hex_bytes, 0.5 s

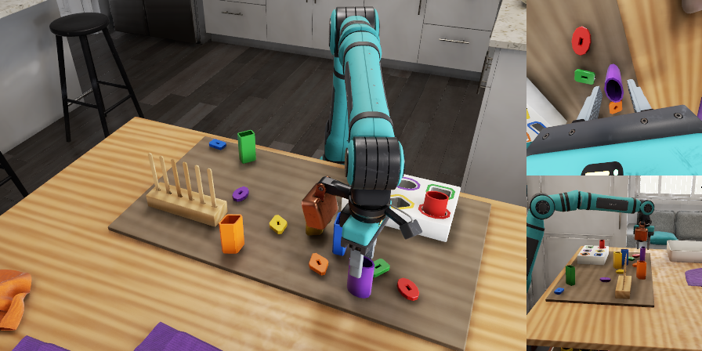R 160 683 658, 0 100 0, -54 0 -84, 46. Camera 1652, -2 59 81, 100 4 0

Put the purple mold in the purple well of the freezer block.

8027FD84B800800800946
